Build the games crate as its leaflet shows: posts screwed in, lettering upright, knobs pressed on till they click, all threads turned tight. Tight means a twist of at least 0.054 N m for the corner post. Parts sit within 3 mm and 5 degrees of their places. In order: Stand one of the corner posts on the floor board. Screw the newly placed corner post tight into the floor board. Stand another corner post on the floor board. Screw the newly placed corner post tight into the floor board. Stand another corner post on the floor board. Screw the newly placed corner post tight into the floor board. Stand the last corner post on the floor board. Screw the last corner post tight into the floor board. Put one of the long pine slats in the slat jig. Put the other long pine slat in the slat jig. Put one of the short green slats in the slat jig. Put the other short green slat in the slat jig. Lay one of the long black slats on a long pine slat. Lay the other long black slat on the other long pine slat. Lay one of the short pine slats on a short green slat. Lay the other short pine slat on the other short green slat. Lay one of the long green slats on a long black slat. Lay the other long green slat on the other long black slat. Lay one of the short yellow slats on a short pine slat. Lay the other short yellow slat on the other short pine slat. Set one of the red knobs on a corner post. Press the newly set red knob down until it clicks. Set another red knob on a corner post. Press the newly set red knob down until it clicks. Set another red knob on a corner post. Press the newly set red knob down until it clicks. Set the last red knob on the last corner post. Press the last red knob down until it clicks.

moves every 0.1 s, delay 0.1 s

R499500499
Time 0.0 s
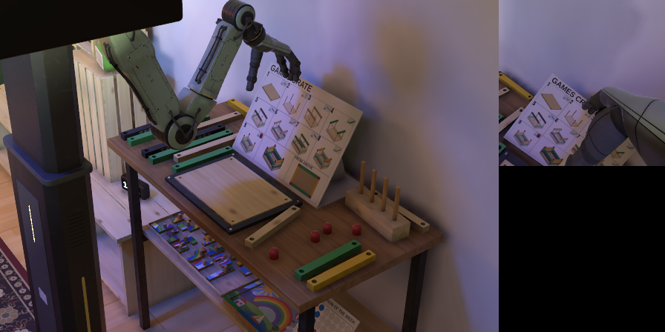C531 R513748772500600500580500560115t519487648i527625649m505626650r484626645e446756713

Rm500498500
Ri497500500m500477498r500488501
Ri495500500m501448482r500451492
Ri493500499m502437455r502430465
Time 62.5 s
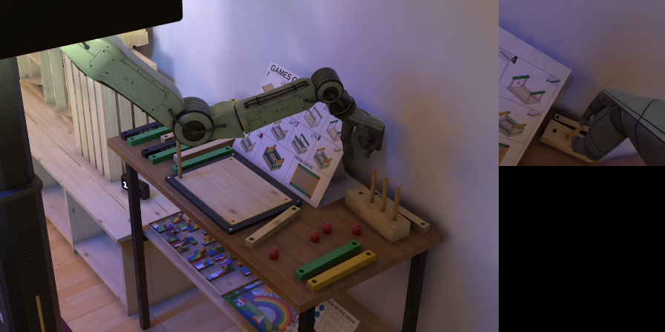C531 R574773709499600500593501537014t519533649i520581651m508553590r487548580e464735681

R523510494500501498500
R513508497
hold
R500502502
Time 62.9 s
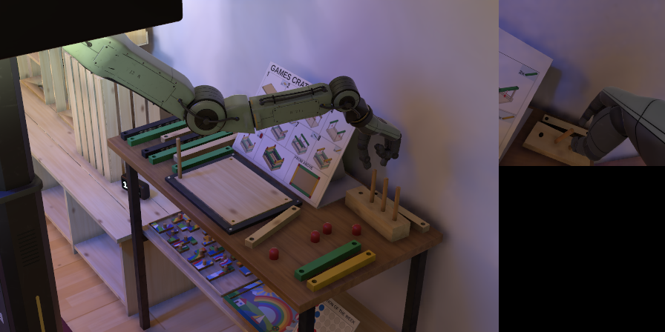C531 R583776706499600500593501536014t519533649i520581651m508553590r487548580e472726680

hold
hold
hold
hold
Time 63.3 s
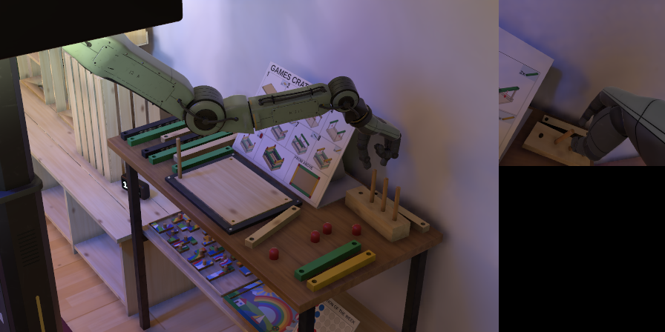C531 R583777706500600500593500536014t519533649i520581651m508553590r487548580e471727680

R500502501
hold
hold
R501508503
R501515505
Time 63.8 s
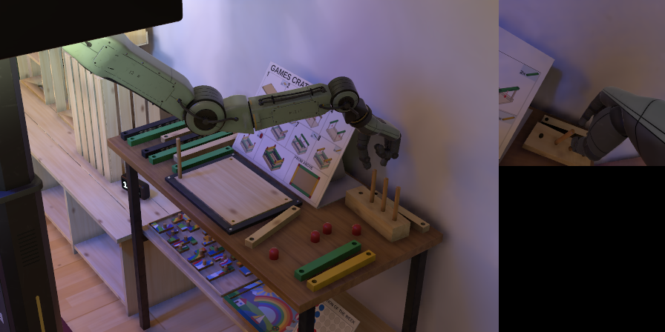C531 R583777707500600500593500536014t519533649i520581651m508553590r487548580e471727681

R500518505500501500500
R500516503
R500514501
R500511500
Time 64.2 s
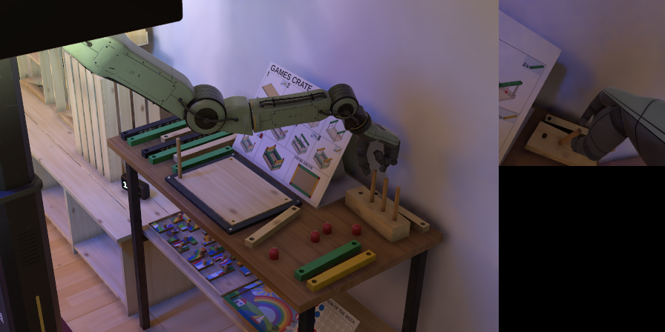C531 R583783708500600500594500535014t519533649i520581651m508553590r487548580e472726681

hold
R500502500
hold
hold
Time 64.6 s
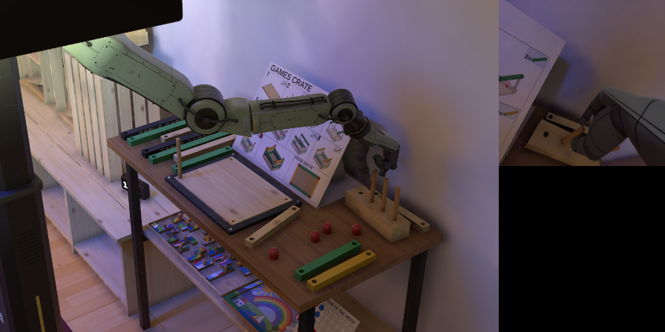C531 R583786708500600500594500535014t519533649i520581651m508553590r487548580e472726681

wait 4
Rt500503500i500494500
Rt500505500i501493500
Ri501493500
Rt500504500i501493500
Rt500504500i500493500
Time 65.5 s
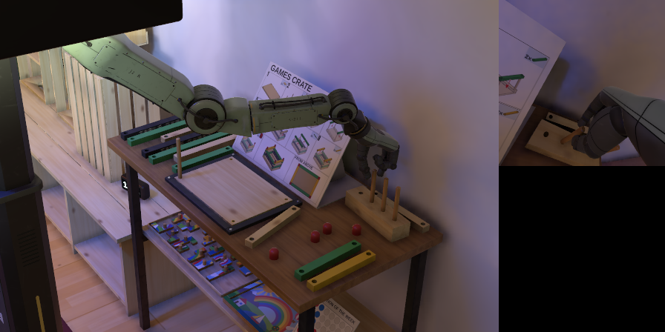C531 R583786708500600500594500535007t519537649i521575651m508553590r487548580e471726681

Ri501493500
Rt500504500i501493499
Rt500501499
Rt500507498i501491497m500500498r500501498
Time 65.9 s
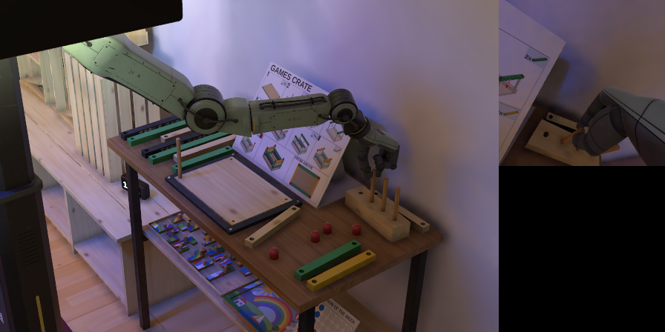C531 R583786708500600500594500535001t520540649i521568652m508553590r487548580e471726681

Rt501512496i502487495m500499496r500500496
Rt501514496i502486495
Rt502514496m500500496r500500496
Ri502486495m500500496r500500497
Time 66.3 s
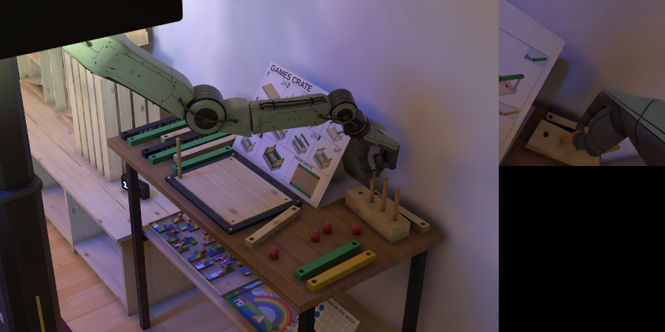C531 R583786708500600500594500535000t519540648i522566651m508552586r487548576e471726681

Rm500500496r500500497
Rm500500496r500501497
R500496499
R500487499m500500496r500501497
